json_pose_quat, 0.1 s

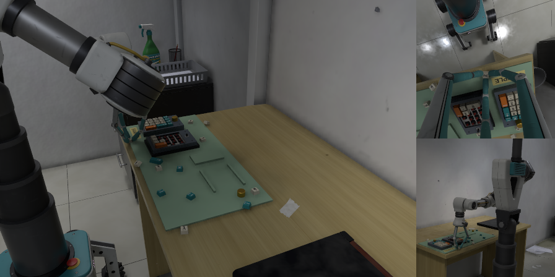R 340 38 20, 0 0 -100, 72 69 0, 13, tips 0 -13 199, 12 8 199, -10 6 199. Base. Camera 222 -960 528, 32 82 -47, 93 -37 -2
{"arm": {"position": [0.340, 0.038, 0.020], "rotation": [0.001, 0.391, 0.920, 0.002], "gripper": 0.013, "thumb": [0.000, -0.013, 0.199], "index": [0.012, 0.008, 0.199], "middle": [-0.010, 0.006, 0.199]}, "base": [0.000, 0.000, 0.000]}

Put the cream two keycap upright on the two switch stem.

{"arm": {"position": [0.341, 0.037, 0.033], "rotation": [0.001, 0.387, 0.922, 0.002], "gripper": 0.000, "thumb": [0.000, -0.009, 0.198], "index": [0.006, 0.003, 0.198], "middle": [-0.006, 0.004, 0.198]}}
